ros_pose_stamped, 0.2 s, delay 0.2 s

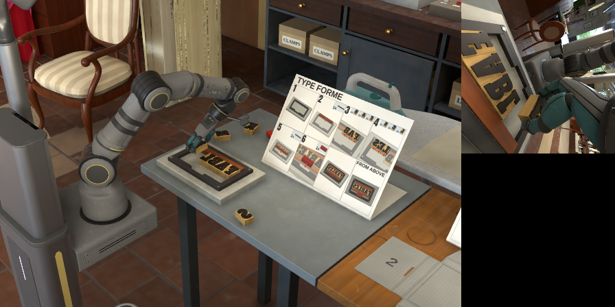R 387 -48 79, 0 41 -91, -100 -3 -2, 45, tips 13 9 105, 17 66 105, 3 67 105. Base. Camera -646 -1231 1044, 60 60 -53, 71 -71 0
pose: {position: {x: 0.3870, y: -0.0482, z: 0.0792}, orientation: {x: -0.704, y: 0.678, z: 0.146, w: 0.151}}
gripper: {position: 0.0451}
thumb: {thumb_x: 0.0129, thumb_y: 0.0090, thumb_z: 0.1045}
index: {index_x: 0.0172, index_y: 0.0665, index_z: 0.1054}
middle: {middle_x: 0.0033, middle_y: 0.0668, middle_z: 0.1054}
base: {forward: 0.0000, left: 0.0000, turn_left: 0.000}

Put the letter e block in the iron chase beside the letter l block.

pose: {position: {x: 0.3830, y: -0.0412, z: 0.0678}, orientation: {x: -0.687, y: 0.691, z: 0.158, w: 0.160}}
gripper: {position: 0.0302}
thumb: {thumb_x: 0.0137, thumb_y: 0.0239, thumb_z: 0.1027}
index: {index_x: 0.0169, index_y: 0.0569, index_z: 0.1043}
middle: {middle_x: 0.0036, middle_y: 0.0607, middle_z: 0.1044}
base: {forward: 0.0000, left: -0.0001, turn_left: 0.000}
